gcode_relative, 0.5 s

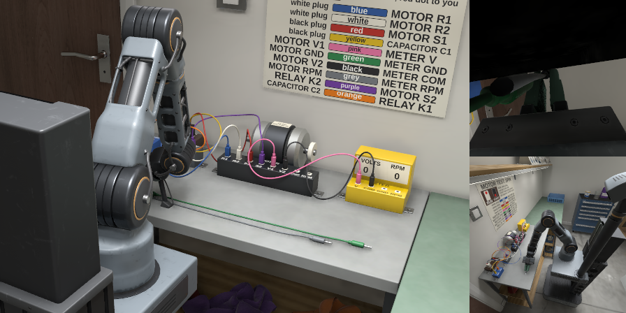R 386 223 822, -3 82 -57, -100 -3 0, 10. Base. Camera -679 -585 1492, 82 39 -41, 44 -90 3

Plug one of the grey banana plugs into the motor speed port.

G91 G1 X12.2 Y-31.8 Z69.4 A-5.3 B-0.3 C5.2 S0.0
